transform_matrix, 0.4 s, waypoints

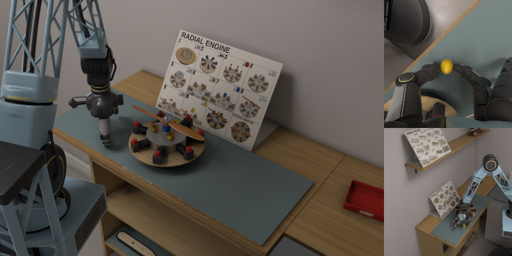R 539 75 934, 0 0 -100, 90 44 0, 27, tips 0 -29 176, 30 124 157, 0 21 178, -30 125 157. Base. Camera -526 -553 1844, 77 24 -59, 31 -95 1
matrix: -0.436 0.900 0.000 0.539 0.900 0.436 -0.004 0.075 -0.003 -0.002 -1.000 0.934; gripper: 0.027; thumb: 0.000 -0.029 0.176; index: 0.030 0.124 0.157; middle: 0.000 0.021 0.178; ring: -0.030 0.125 0.157
base: 0.000 0.000 0.000

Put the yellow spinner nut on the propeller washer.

matrix: -0.436 0.900 0.000 0.539 0.900 0.436 -0.004 0.075 -0.003 -0.002 -1.000 0.937; gripper: 0.010; thumb: 0.000 -0.021 0.174; index: 0.030 0.112 0.167; middle: 0.000 0.010 0.174; ring: -0.030 0.115 0.165
